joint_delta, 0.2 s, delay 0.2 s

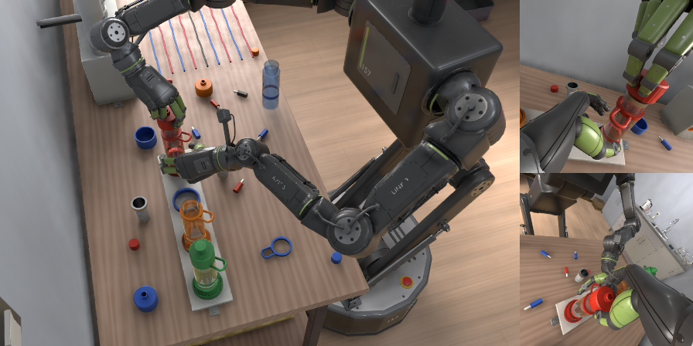R joints 92 31 -88 53 127 -98 -94, 537 -190 206, -1 1 -100, -50 87 2, 42, tips 15 18 124, 24 74 126, 6 75 125, -10 43 56, -22 42 51. L joints 57 12 -83 88 8 -44 128, 534 -165 89, 14 -81 -57, -99 -17 0, 61, tips 15 -9 124, 24 -85 125, 6 -85 126, -10 -40 66, -21 -39 60. Torso joints 415. Base. Camera 700 644 1120, -25 -53 -81, -90 43 0

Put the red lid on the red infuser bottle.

R501502500505497503501485t502523495i499489498m499488497r500500500l501500500 L480454506439470514506501t500500500i500500500m500500500r500500499l500500500 B500500500
